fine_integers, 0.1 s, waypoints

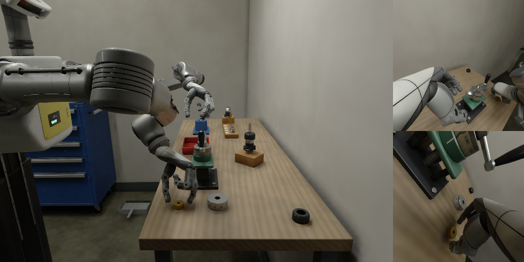R 519 -235 30, -11 -50 -86, 98 -21 0, 28, tips 14 20 134, 16 81 135, 7 47 80, -11 43 71. L 594 60 204, -30 -58 -76, -89 46 0, 45, tips 14 -20 134, 25 -81 135, 6 -81 135, -11 -43 71. Camera 523 -889 413, 7 96 -28, 100 -9 -3
51881,-23531,2970,21303,17283,-5911,2840,1351,1981,13415,1638,8149,13529,691,4733,7988,-1062,4337,7095,59437,5995,20350,12893,-21285,4793,4456,1367,-2043,13361,2545,-8125,13543,640,-8114,13537,-1075,-4347,7146

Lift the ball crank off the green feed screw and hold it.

51883,-23529,4066,21327,17276,-5855,2809,1335,1995,13415,1632,8200,13506,718,4741,7915,-1067,4348,7060,59473,5949,20381,12900,-21296,4805,4461,1321,-2032,13357,2571,-8167,13558,639,-8082,13496,-1076,-4349,7221
